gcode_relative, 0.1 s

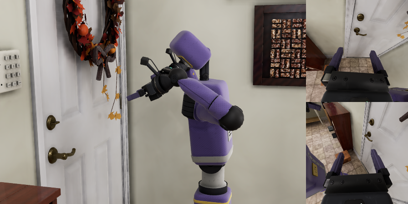R 270 -133 1203, 45 85 -27, 89 -44 12, 68. L 224 310 1200, 91 -15 -38, -11 -99 12, 68. Camera -318 1789 1446, 30 -94 -17, -95 -30 -2

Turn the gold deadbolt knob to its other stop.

T1 G91 G1 X0.5 Y0.3 Z-0.1
T2 G91 G1 X11.2 Y-8.0 Z-7.7 A-2.8 B2.2 C-2.4 S68.0
